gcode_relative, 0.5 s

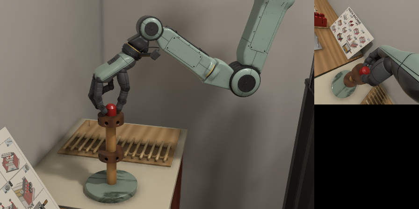R 552 200 290, -1 0 -100, 88 48 -1, 26, tips 19 33 148, 31 79 150, 8 78 150, -13 50 69. Camera 246 1213 712, 15 -92 -36, -98 -17 3

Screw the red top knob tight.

G91 G1 X-0.2 Y0.1 Z0.7 A0.0 B-0.2 C-40.5 S11.3
M100 (ring) 0.0 1.9 -0.7
